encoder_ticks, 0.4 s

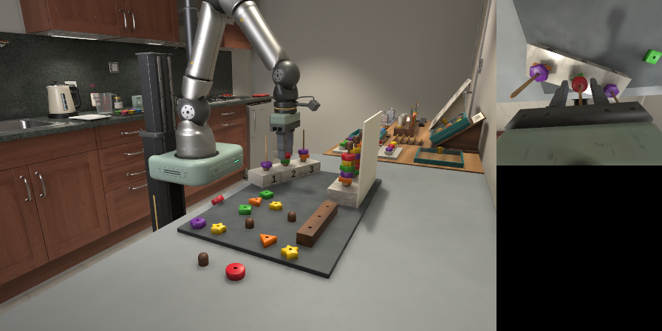R joints -16 13 -26 128 9 41 -14, 414 -49 85, 1 0 -100, -3 -100 0, 42. Torso joints 501. Base. Camera 761 -892 314, -47 84 -28, 87 49 -2
1865,2192,1752,3502,2149,2512,1885,42,501,0,0,2048

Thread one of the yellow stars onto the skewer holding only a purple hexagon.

1847,2118,1739,3458,2094,2620,1954,42,501,0,0,2048
